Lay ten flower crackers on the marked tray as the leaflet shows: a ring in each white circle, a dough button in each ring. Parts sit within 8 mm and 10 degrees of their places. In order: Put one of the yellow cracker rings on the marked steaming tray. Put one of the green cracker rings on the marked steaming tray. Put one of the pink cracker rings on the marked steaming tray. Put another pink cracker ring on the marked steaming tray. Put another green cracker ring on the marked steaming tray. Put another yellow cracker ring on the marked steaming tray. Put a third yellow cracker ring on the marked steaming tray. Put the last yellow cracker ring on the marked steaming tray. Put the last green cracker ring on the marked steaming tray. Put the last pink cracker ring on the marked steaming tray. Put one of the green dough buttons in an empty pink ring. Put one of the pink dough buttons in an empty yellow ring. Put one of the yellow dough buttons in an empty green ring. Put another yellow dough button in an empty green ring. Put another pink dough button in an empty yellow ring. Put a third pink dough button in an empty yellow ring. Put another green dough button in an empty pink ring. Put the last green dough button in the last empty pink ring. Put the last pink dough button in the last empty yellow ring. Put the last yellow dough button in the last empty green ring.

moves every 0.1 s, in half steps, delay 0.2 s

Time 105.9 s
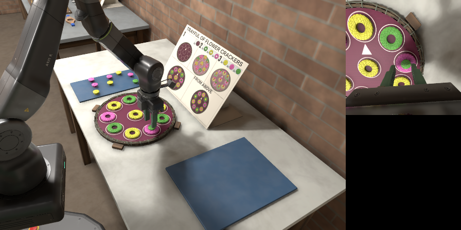C539 R483669450500600500558500419044e435533424

R425486578501502502500
R423492579
R421496579
R421498579
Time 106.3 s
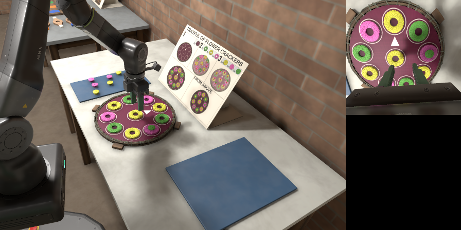C539 R467663466500600500557500418044e424531429

R423500579500502500500
R422502577
R422504577501502502500
R423504579
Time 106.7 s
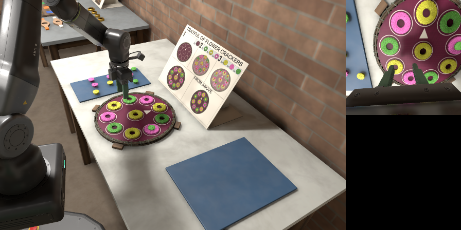C539 R451662483501600499556499417044e414533436

R423508579
R423510579
R423514579503502501500
R424518576
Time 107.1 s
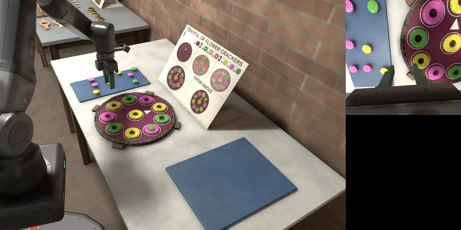C539 R434663500500600499556499417044e406538444

R432526569500502500500
R442534556
R461532538
R480526520503500501500
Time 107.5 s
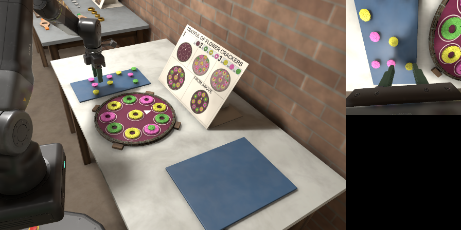C539 R419668516500600499555499416044e398546454

R494514507
hold
hold
hold
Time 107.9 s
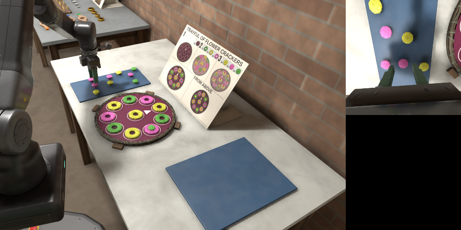C539 R415672520500600500554500416044e397549457

hold
R499502498
R499502498500508500500
R499502498500520500500
R501504497500528500500
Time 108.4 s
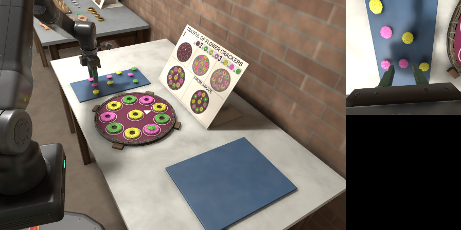C539 R415672520500600500553500415044e397549457

R501508497500530500500
R500510500500530500500
R500512500500530500500
R499514498500532500500
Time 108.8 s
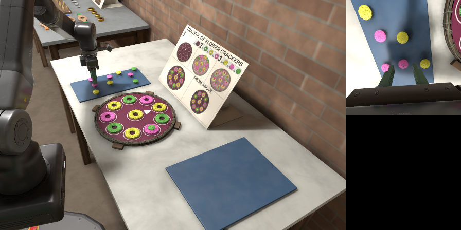C539 R415673520500600500533500406044e397549457

R501516497500532500500
R501514497500530500500
R502510499500530500500
R499510498500524500500
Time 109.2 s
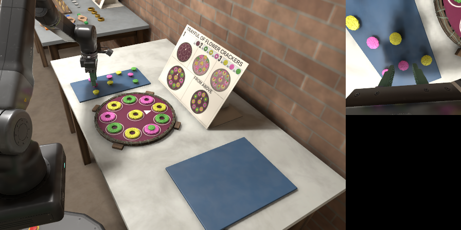C539 R415676520500600500511500401044e397551459

R499514498
R499514498502502499479
hold
R501504497500500500500
